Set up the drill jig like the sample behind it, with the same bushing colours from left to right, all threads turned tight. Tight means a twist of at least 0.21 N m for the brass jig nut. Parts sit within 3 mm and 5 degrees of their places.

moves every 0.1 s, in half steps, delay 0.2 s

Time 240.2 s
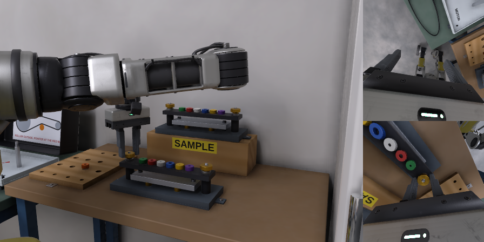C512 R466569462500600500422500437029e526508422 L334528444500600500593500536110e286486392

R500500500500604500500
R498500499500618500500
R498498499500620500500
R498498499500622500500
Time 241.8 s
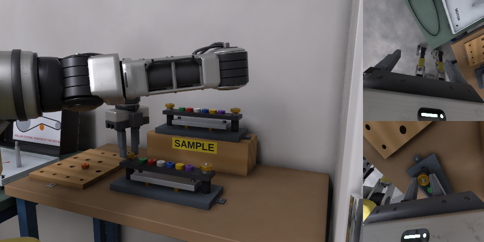C512 R466569462500600500576500565029e526508422 L334528444500600500593500536110e286486392

R500498500500620500500
R500498500500622500500
R500498500500622500500
R500498500500622500500
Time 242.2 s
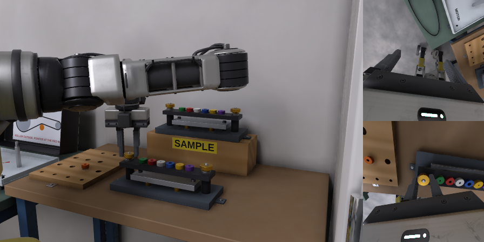C512 R466569462500600500598500483029e526508422 L334528444500600500593500536110e286486392

R500498500500622500500e504504497
R500498500502622501500
R500498500502616501500
R500498500500588500500
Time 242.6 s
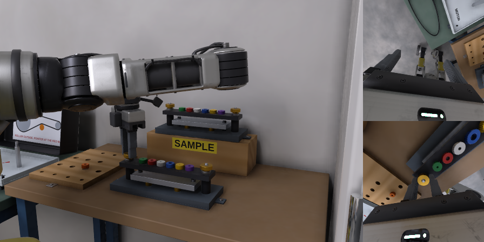C512 R466569462500600500548500412029e526508422 L334528444500600500593500536110e286486392

R500498500500556500500
R500498500500526500500
R500498500500508500500
hold
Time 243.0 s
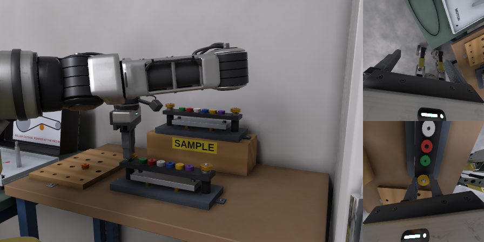C512 R466569462500600500485500401029e526508422 L334528444500600500593500536110e286486392

hold
R500498500500484500510
R500498500500464500507
R500498500500432500500
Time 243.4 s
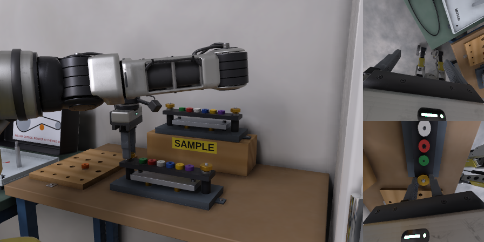C512 R466569462500600500482500402029e526508422 L334528444500600500593500536110e286486392

R500498500500402500500
R500500500500388500500e500506500
R498500499500384500500
R498500499500384500500
